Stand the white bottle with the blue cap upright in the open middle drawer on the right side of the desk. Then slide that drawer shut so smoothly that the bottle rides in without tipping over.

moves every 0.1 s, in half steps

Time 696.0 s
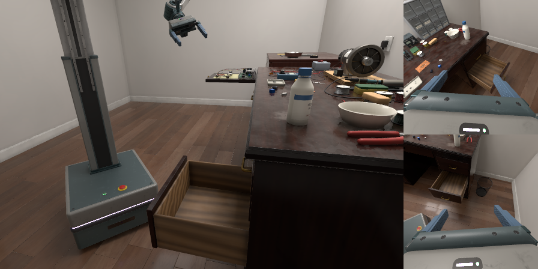C524 R375514362576565492503484401110e286496441 L489504493545556430411524462110e478432611

R497498501 L497498501
R497502501 L497500501e500504500
R497510501e500514500 L499510502e500512500
R499524502e500528500 L499524502e503526499
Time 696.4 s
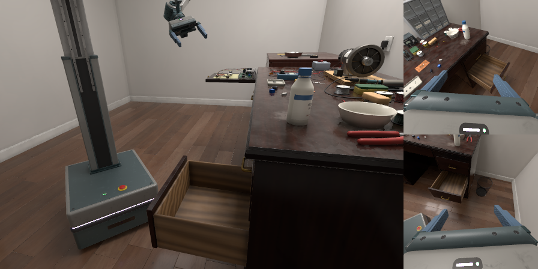C524 R375515361575565492503484401110e286496441 L489505493545556430411524462110e478433611

R499540502e502542501 L499540502e497544501
R499554502e502550501 L497554501e484566507
R497560501e501554503 L497560501e479576509
R497560501e501556503 L497560501e480574507
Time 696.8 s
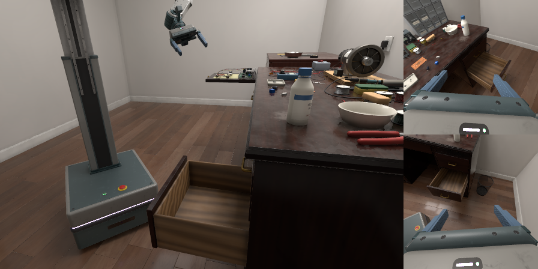C524 R375524362575565492503484401110e286504441 L489515493545556430411524462110e476442612

R497556501e502554501 L497556501e489564503
R499554502e502554501 L497552501e495558502
R500550500e501552498 L499548502e503550499
R500550500e500552500 L499550502e500552500
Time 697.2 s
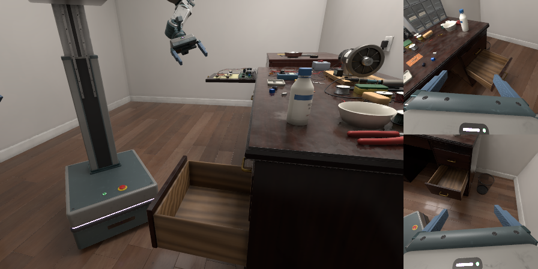C524 R375534362576565492503484401110e286513442 L489524493545556430411524462110e474453612

R497546501e499552497 L499546502e506546497
R497546501e498552499 L497548501e504550498
R497550501e500554500 L497548501e503552499
R499552502e500554500 L497552501e497556501
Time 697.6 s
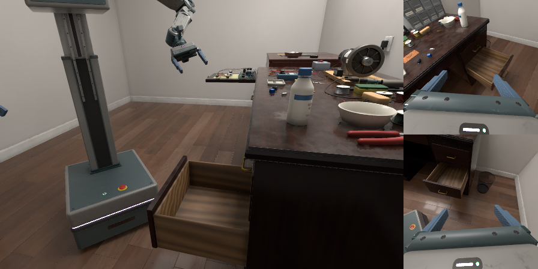C524 R375542361576565492503484401110e286521442 L489533493545556430411524462110e475461612

R499550502e500554500 L499550502e503552499
R499550502e500554500 L499550502e503552499
R497548501e499552497 L499546502e508546498
R497540501e498550496 L497540501e521534491
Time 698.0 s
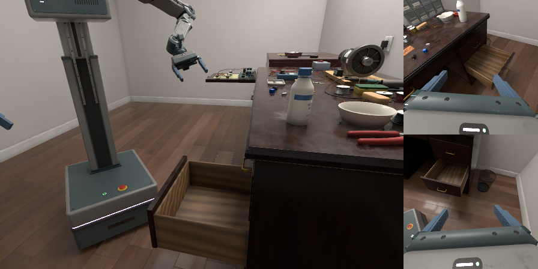C524 R375551362575565492503484401110e286530442 L489541493545556430411524462110e475470612

R497526501e498540495 L498526499e527518490
hold
hold
hold
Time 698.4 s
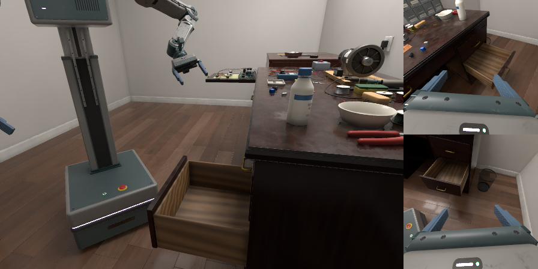C524 R375553361575565492503484401110e286535441 L489544492544556430411524462110e479472610

R499500502
hold
hold
L505496491500498500500
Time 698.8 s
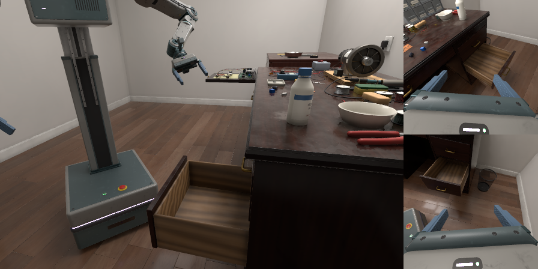C524 R375554362575565492503484401110e286535441 L489544492544556430411524462110e478472610

L513492477501496503500
L529484452502490505500
L545476429504486509500
L558470406505482512500
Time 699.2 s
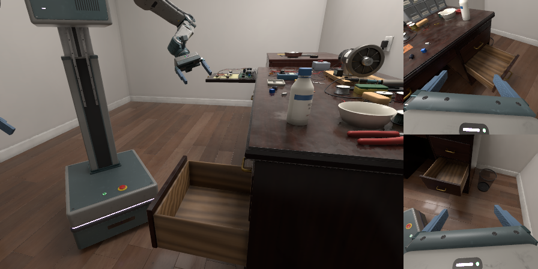C524 R375554362575565492503484401110e286535441 L495541484547558434412522457110e475482608

L561466392504480514500
L561464385503480515500
L562464383505480516500
L563462381505480516500
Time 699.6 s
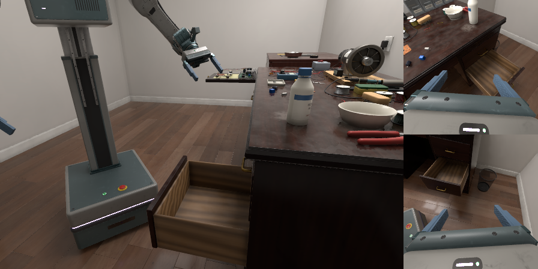C524 R375554362575565492503484401110e286535441 L505537468549563440416516448110e468510590

L563462381505480516500
L563462381504478514500
L564462382504478514500
L564462382504478514500
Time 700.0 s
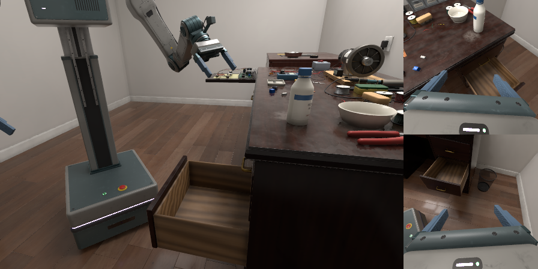C524 R375554361575565492503484401110e286535441 L517531446550570449423510437110e465529557

L564460382506478515500
L563460384506478515500
L565460385506478515500
L565462385504478514500
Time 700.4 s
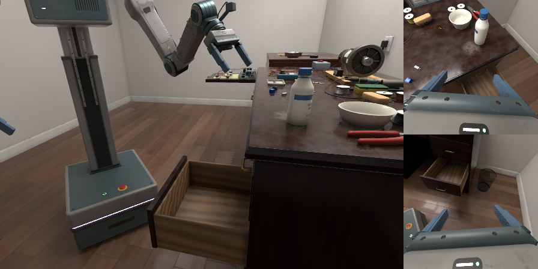C524 R375554361575565492503484401110e286535441 L528525426549576458430506428110e466530522

L565462385504478514500
L567462386504478514500
L566462388504476514500
L563464393504478514500
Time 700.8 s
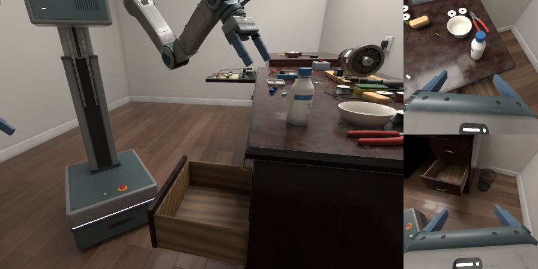C524 R375554361575565492503484401110e286535441 L539519406547581466440502420110e469519495

L557466404503480511500
L546472427502484508500
L532480451502488505500
L520490477
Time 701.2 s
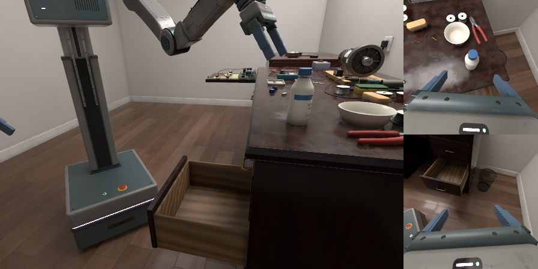C524 R375554361576565492503484401110e285535441 L546515393545584472447500416110e472504478

hold
hold
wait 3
L501496503
L500494504
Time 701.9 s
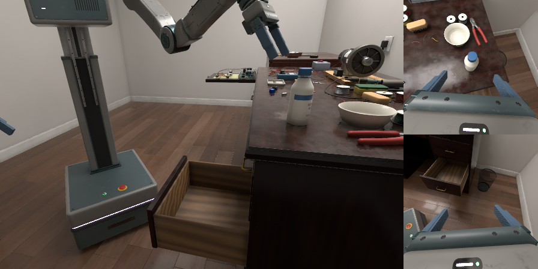C524 R375554361576565492503484401110e285535441 L547515393546584472447500415110e472502476

hold
hold
hold
L504506500
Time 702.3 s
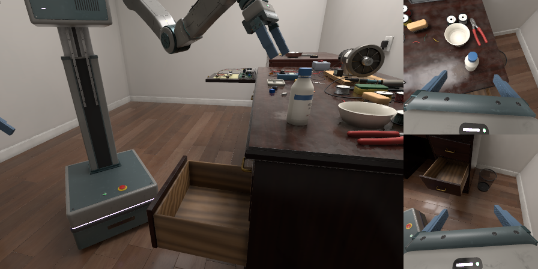C524 R375554362576565492503484401110e285535441 L547515393546584472447500415110e473502477

L512516495
L523536488498502499500
L532554479498504499500
L546576471498506496500
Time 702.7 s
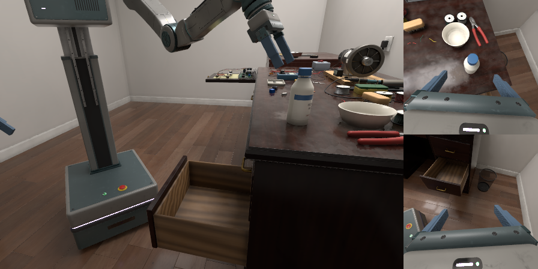C524 R375554362576565492503484401110e285535441 L551521390546584471446500416110e473501476

L554588466
L554588466498504496500
L547578469498504496500
L535556479498504496500
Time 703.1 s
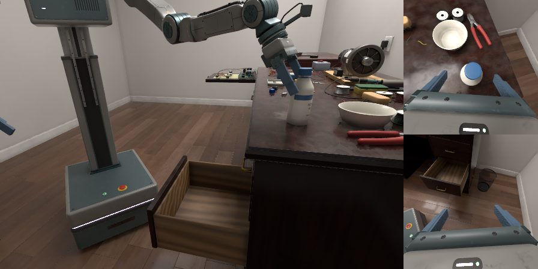C524 R375554361576565492503484401110e285535441 L560536384546583469444500417110e476494472

L522536485497504498460
L511518493498502499460
L505508498498500499460
hold
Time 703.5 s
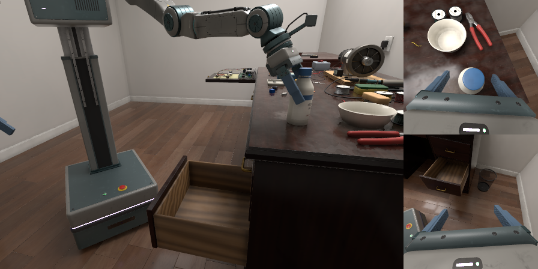C524 R375554362576565492503484401110e285535441 L563540383547582468443500418089e478488469

L498498503500500500460
L498496503500500500471
hold
hold
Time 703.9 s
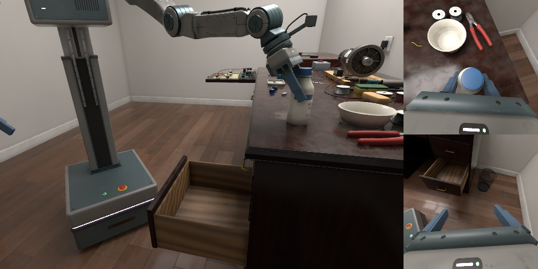C524 R375554362576565492503484401110e285535441 L562540383547582468443500418052e478488469

hold
hold
L498498503500500500496
hold
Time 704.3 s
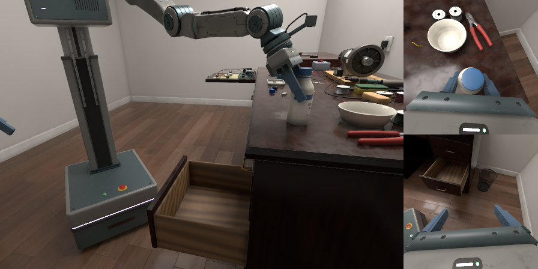C524 R375554362576565492503484401110e285535441 L563540383547582468443500418052e478488469

hold
hold
hold
hold
L495498504
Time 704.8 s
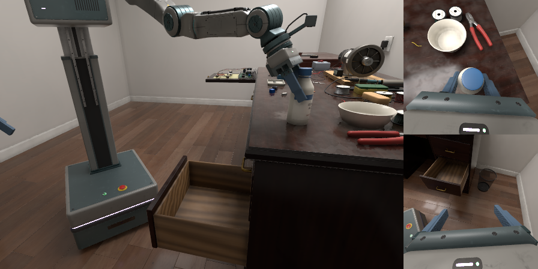C524 R375554361576565492503484401110e285535441 L562540383547582468443500418052e478488469

hold
hold
hold
hold
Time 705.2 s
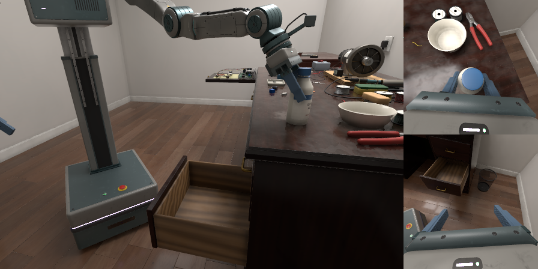C524 R375554362576565492503484401110e285535441 L562540383547582468443500418052e477488470

L496486502
L494472503
L479448509500502500500
L460432519
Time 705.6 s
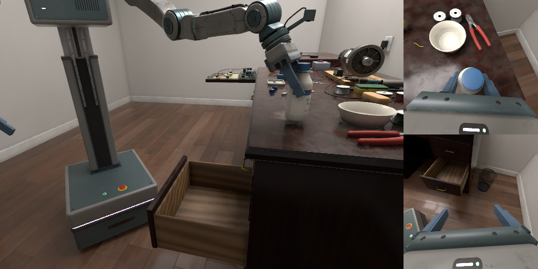C524 R375554361575565492503484401110e285535441 L561537383546583468443500418052e477490470

L427442532500504500500
L397462543498506499500
L379484551500506500500
L373494554500506500500
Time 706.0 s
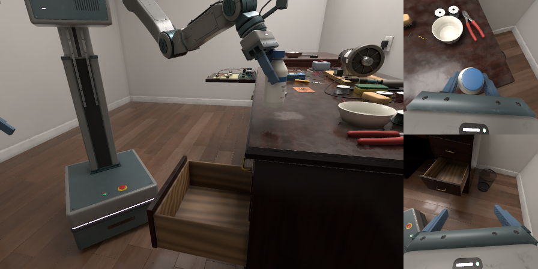C524 R375554362576565492503484401110e285535441 L547530389546582466441500419052e470507479

L370496555500506500500
L370500555500506500500
L373510554500506500500
L378526553500506500500
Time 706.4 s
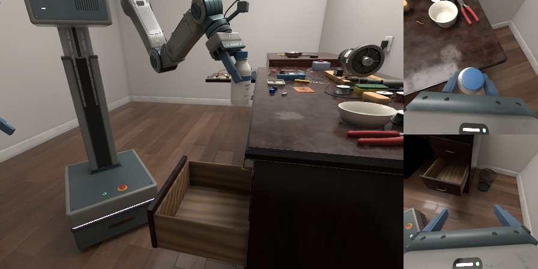C524 R375554361576565492503484401110e285535441 L523531399545582465438500422052e457522488

L391554546
L411582539499504502500
L439606527499504502500
L462622518
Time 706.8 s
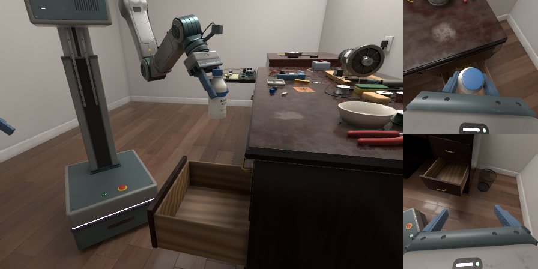C524 R375554362576565492503484401110e285535441 L509545405543582463436500423052e444532497

L483630509500504500500
L493634505
L496634502500504500500
L496634502
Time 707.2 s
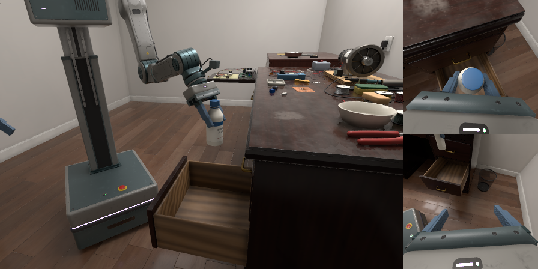C524 R375554361576565492503484401110e286535441 L508568405543582463434500425052e439536502

L496632502
L496634502500502500500
L498634503500504500500
L499634502
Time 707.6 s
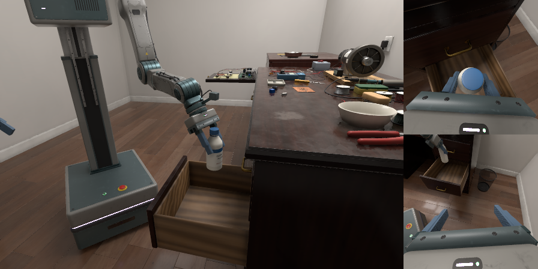C524 R375554361576565492503484401110e286535441 L508591405542582462433500426052e438536503

L499632502
L499632502500502500500
L497624501
L497610501500502500500
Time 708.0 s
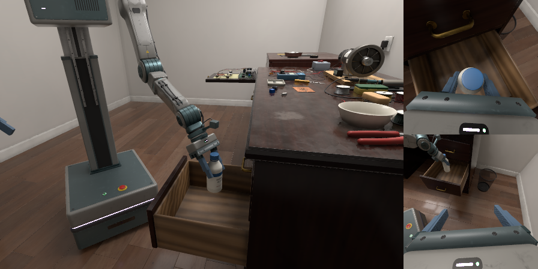C524 R375554361576565492503484401110e286535441 L508613405542582462432500426052e440534499

L497584501
L498556503500502500500
L498528503
hold
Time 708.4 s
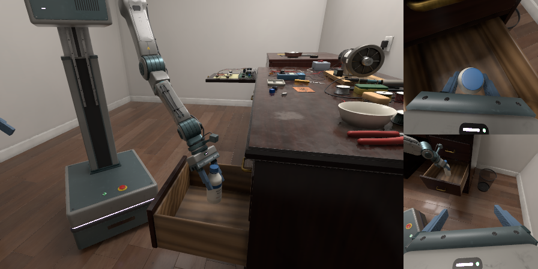C524 R375554361576565492503484401110e286535441 L508623405542582462432500427052e443530492

hold
hold
hold
hold
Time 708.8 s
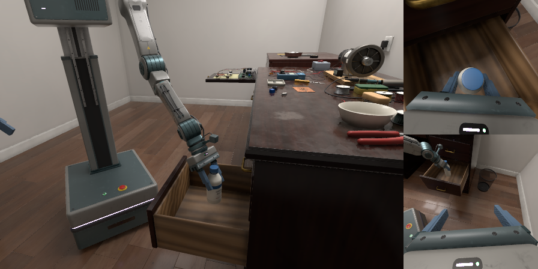C524 R375554361576565492503484401110e285535441 L508623405542582462432500427052e444530492

hold
L502494501
L503494499
hold
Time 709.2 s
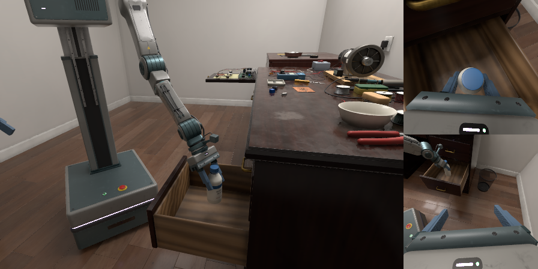C524 R375554361576565492503484401110e285535441 L508623405542582462432500427052e444530492

hold
hold
R499498502 L499496502
R499506502e501510498 L499504502e501510498
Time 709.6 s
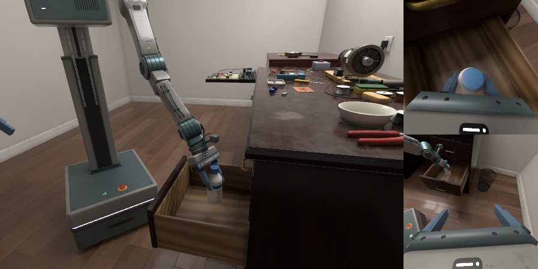C524 R375554361576565492503484401110e285535441 L508623405542582462432500427052e444530492

R499522502e501526498 L499522502e501526498
R499542502e503544499 L499542502e502540497
R499558502e504554500 L499556502e505546491
R499564502e505556503 L500562500e507546488
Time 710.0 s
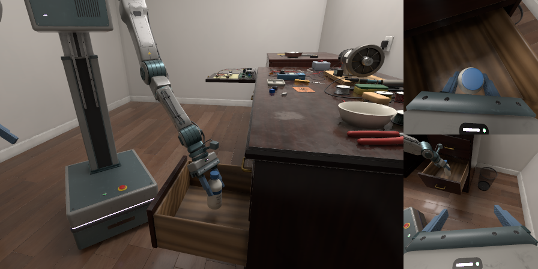C524 R374562361576565492503484401110e286541441 L508630405542582461432500427052e444535491

R499562502e503558502 L499560502e506548490
R501554503e503556499 L499554502e503552495
R501542503e502554497 L499542502e496560507
Re501540494 L499524502e495548509
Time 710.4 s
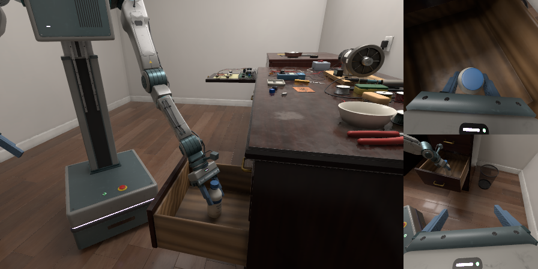C524 R375571362576565492503484401110e286551442 L508640405542582462432500427052e445544490

hold
hold
hold
R500500500
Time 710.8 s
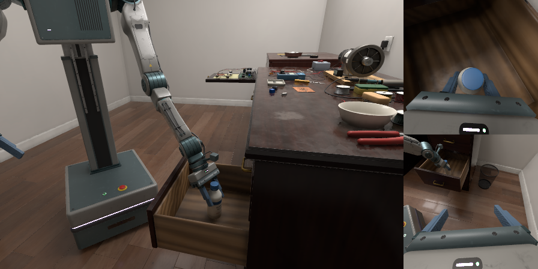C524 R374571362576565492503484401110e285553441 L508640405542582461432500427052e444548492

hold
hold
L499500502500500500538
hold
hold
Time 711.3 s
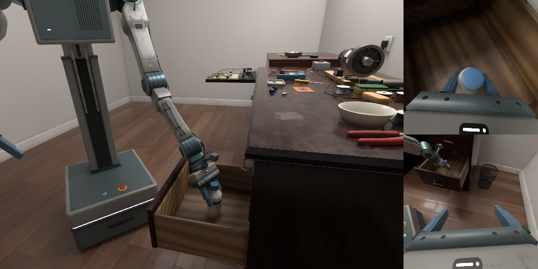C524 R374572361576565492503484401110e286553441 L508640405542582461432500427052e444548492

hold
hold
hold
hold
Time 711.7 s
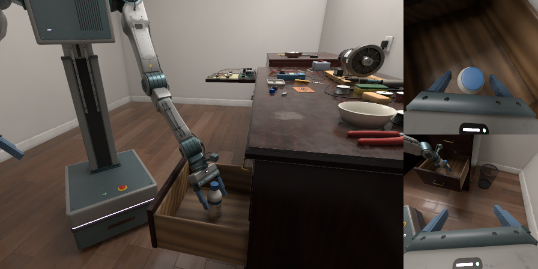C524 R375572361576565492503484401110e286553441 L508641405542582461432500427090e444548492

hold
L499490502
L497482505
L491462511
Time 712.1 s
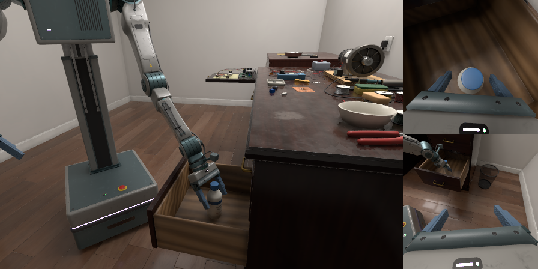C524 R375572361576565492503484401110e286553441 L508640405542582461432500427090e443548493

L483434518
L477408524
L470388529
L457384535499500502460
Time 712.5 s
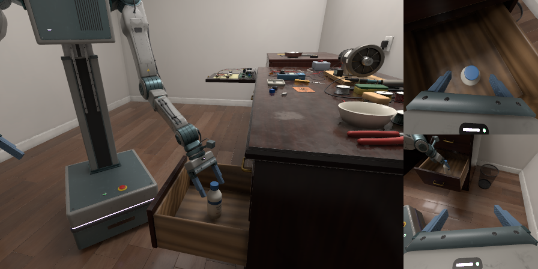C524 R375572361576565492503484401110e286553441 L504627408542582461432500427090e437555504

L437392542495500504460
L416414551493500508460
L397444556490500510500
L384468559489500512460
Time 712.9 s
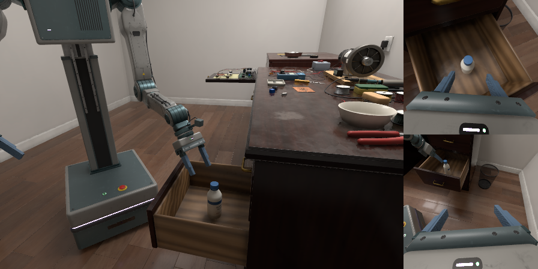C524 R375572361576565492503484401110e286553441 L492612416539582459432495427063e425560517

L375484558488500514460
L372492559487502515460
L372494559485502514460
L381508557484500516462
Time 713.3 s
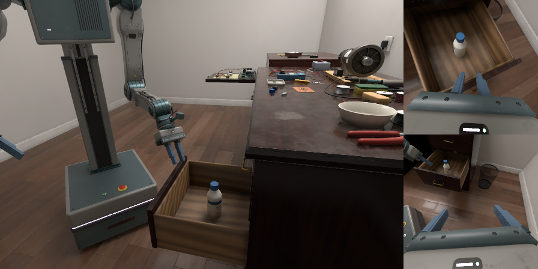C524 R374572361576565492503484401110e286553441 L471610425532582452432485428016e408562530

L393534552483500518500
L423562539483500518500
L462584522487500515500
L493586508489500512500
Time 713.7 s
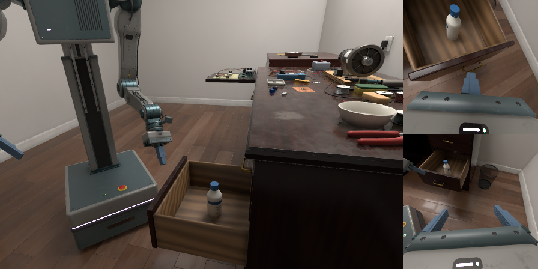C524 R374572361576565492503484401110e286553441 L457618432524580445434472430000e398561540

L509570500492500509500
L512546500
hold
hold
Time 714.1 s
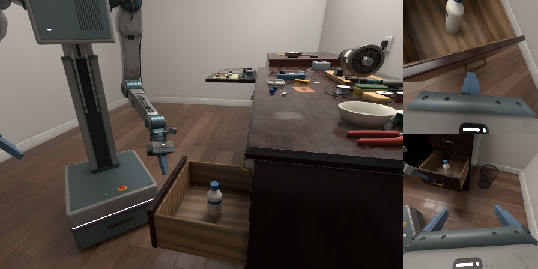C524 R375572361576565492503484401110e286553441 L458628432521579442436467431000e403562540

hold
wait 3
L500500500
hold
hold
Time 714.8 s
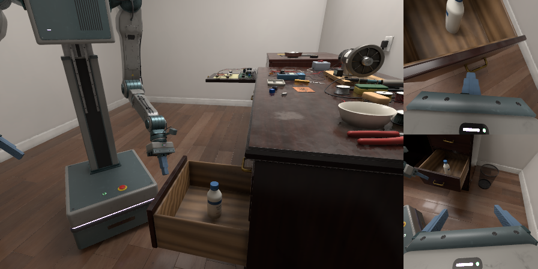C524 R374572361576565492503484401110e286553441 L458628432521579442436467431000e403562540

L500498500
L500498500
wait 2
L507498499
L515498497
L529498493
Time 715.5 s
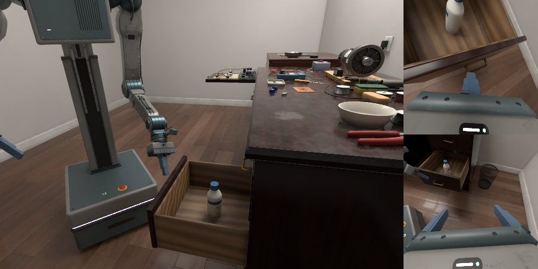C524 R374572361576565492503484401110e286553441 L459628432521579442436467431000e404562539

L540498490
L550498489498500499500
L558498487499498497500
L573498481498494495500
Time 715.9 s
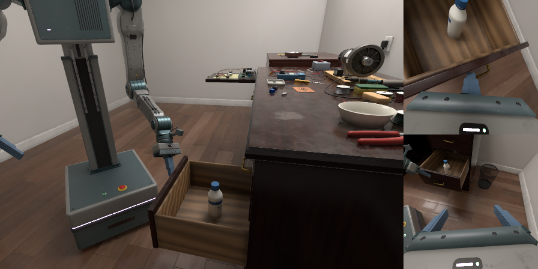C524 R374572361576565492503484401110e286553441 L466628430521579442436467431000e410562537

L592498476499490490500
R502498501 L607496473500486488500
L615496471500486488500
L618496470498486487500
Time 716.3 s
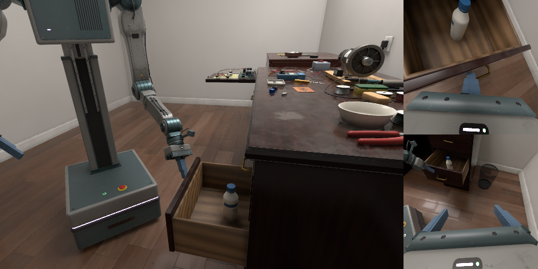C524 R374572361576565492503484401110e286553441 L481629426528578444439469427000e421562532

L620496471498486487500
L618496470498484487500
L620494471499484486500
L618494470499484486500
